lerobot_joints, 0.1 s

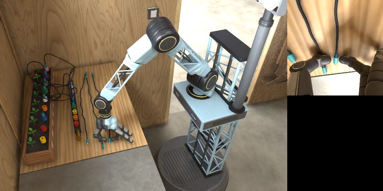R joints -20 37 -24 116 42 36 161, 644 50 884, 1 16 -99, -96 28 4, 21, tips 0 -23 157, 30 123 159, 0 21 160, -30 125 157. Torso joints 513. Base. Camera 822 1015 2073, -28 -70 -66, -93 36 2
{"j1.pos": -20.3, "j2.pos": 37.2, "j3.pos": -24.3, "j4.pos": 116.2, "j5.pos": 42.4, "j6.pos": 36.3, "j7.pos": 160.7, "grip.pos": 14, "thumb_x.pos": 0.0, "thumb_y.pos": -23.1, "thumb_z.pos": 157.1, "index_x.pos": 30.3, "index_y.pos": 123.1, "index_z.pos": 158.5, "middle_x.pos": 0.0, "middle_y.pos": 20.9, "middle_z.pos": 160.1, "ring_x.pos": -30.3, "ring_y.pos": 124.8, "ring_z.pos": 156.6, "t1.pos": 513.2, "forward.pos": 0.0, "left.pos": 0.0, "turn_left.pos": 0.0}

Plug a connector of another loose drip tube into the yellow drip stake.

{"j1.pos": -20.2, "j2.pos": 37.5, "j3.pos": -24.2, "j4.pos": 116.1, "j5.pos": 42.5, "j6.pos": 36.5, "j7.pos": 160.7, "grip.pos": 8, "thumb_x.pos": 0.0, "thumb_y.pos": -18.1, "thumb_z.pos": 158.1, "index_x.pos": 30.3, "index_y.pos": 124.5, "index_z.pos": 157.1, "middle_x.pos": 0.0, "middle_y.pos": 15.9, "middle_z.pos": 160.1, "ring_x.pos": -30.3, "ring_y.pos": 124.9, "ring_z.pos": 156.3, "t1.pos": 512.8, "forward.pos": 0.0, "left.pos": 0.0, "turn_left.pos": 0.0}
